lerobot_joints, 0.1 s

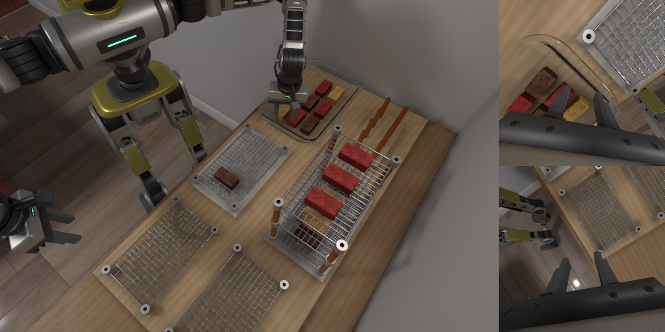R joints 113 70 -111 100 -65 79 -61, 428 -301 205, 1 34 -94, 100 -4 0, 42. L joints 83 78 -93 117 -96 82 -1, 362 343 95, -1 0 -100, -64 -77 1, 42. Torso joints 397. Base. Camera 840 -101 828, -44 28 -85, 56 83 -1
{"right_j1.pos": 113.4, "right_j2.pos": 69.6, "right_j3.pos": -111.3, "right_j4.pos": 100.2, "right_j5.pos": -64.7, "right_j6.pos": 79.4, "right_j7.pos": -60.6, "right_grip.pos": 39, "left_j1.pos": 82.8, "left_j2.pos": 77.9, "left_j3.pos": -93.3, "left_j4.pos": 116.8, "left_j5.pos": -95.7, "left_j6.pos": 81.6, "left_j7.pos": -0.6, "left_grip.pos": 38, "t1.pos": 396.8, "forward.pos": 0.0, "left.pos": 0.0, "turn_left.pos": 0.0}

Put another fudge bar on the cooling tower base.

{"right_j1.pos": 113.4, "right_j2.pos": 69.5, "right_j3.pos": -111.4, "right_j4.pos": 100.2, "right_j5.pos": -64.7, "right_j6.pos": 79.4, "right_j7.pos": -60.5, "right_grip.pos": 39, "left_j1.pos": 81.5, "left_j2.pos": 83.8, "left_j3.pos": -93.1, "left_j4.pos": 114.6, "left_j5.pos": -95.3, "left_j6.pos": 80.1, "left_j7.pos": -17.7, "left_grip.pos": 38, "t1.pos": 396.8, "forward.pos": 0.0, "left.pos": 0.0, "turn_left.pos": 0.0}
